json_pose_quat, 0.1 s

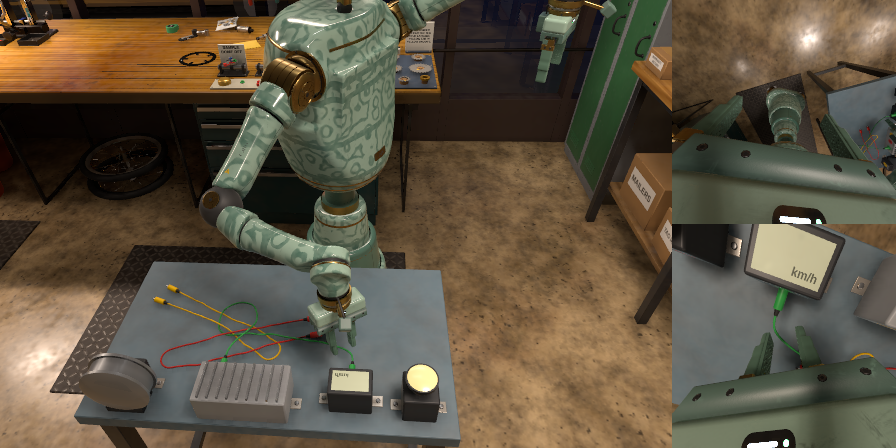R 363 -524 74, 16 -8 -98, -48 -88 -1, 32. L 511 133 477, 0 0 -100, 0 -100 0, 110. Base. Camera 723 -1021 937, -45 61 -65, 83 56 -4
{"right": {"position": [0.363, -0.524, 0.074], "rotation": [0.017, 0.965, -0.248, 0.085], "gripper": 0.032}, "left": {"position": [0.511, 0.133, 0.477], "rotation": [0.001, 1.000, 0.000, 0.002], "gripper": 0.110}, "base": [0.000, 0.000, 0.000]}

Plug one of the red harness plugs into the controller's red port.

{"right": {"position": [0.350, -0.520, 0.076], "rotation": [0.013, 0.983, -0.163, 0.083]}}
